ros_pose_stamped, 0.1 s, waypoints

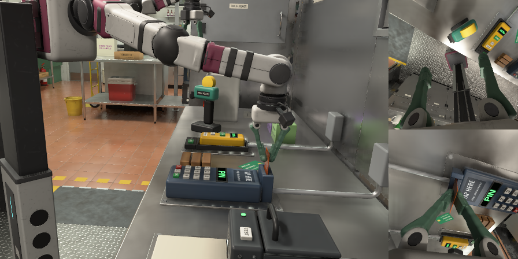R 285 -639 112, 1 0 -100, -71 71 0, 0. L 523 -63 355, 0 0 -100, 0 -100 0, 100. Camera -361 -1099 397, 64 72 -28, 76 -65 3
right_pose: {position: {x: 0.2852, y: -0.6385, z: 0.1120}, orientation: {x: -0.382, y: 0.924, z: -0.001, w: 0.004}}
right_gripper: {position: 0.0000}
left_pose: {position: {x: 0.5227, y: -0.0625, z: 0.3546}, orientation: {x: 1.000, y: 0.000, z: 0.000, w: 0.000}}
left_gripper: {position: 0.1000}

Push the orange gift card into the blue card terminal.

right_pose: {position: {x: 0.2852, y: -0.6389, z: 0.1116}, orientation: {x: -0.377, y: 0.926, z: -0.002, w: 0.004}}
right_gripper: {position: 0.0100}
left_pose: {position: {x: 0.5238, y: -0.0630, z: 0.3551}, orientation: {x: 1.000, y: 0.000, z: 0.000, w: 0.000}}
